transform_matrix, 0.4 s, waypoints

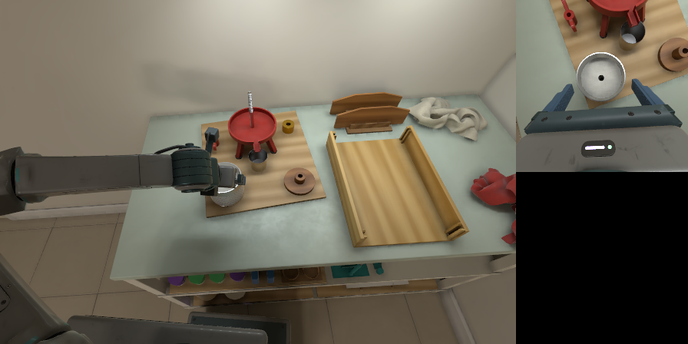R 505 12 900, 47 -2 -88, -4 -100 0, 110. Camera 151 -135 1470, 56 7 -83, 7 -100 -4
matrix: 0.882 -0.044 0.470 0.505 -0.038 -0.999 -0.022 0.012 0.471 0.002 -0.882 0.900; gripper: 0.110

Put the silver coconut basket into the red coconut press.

matrix: 0.881 -0.044 0.472 0.527 -0.037 -0.999 -0.023 0.013 0.472 0.003 -0.882 0.859
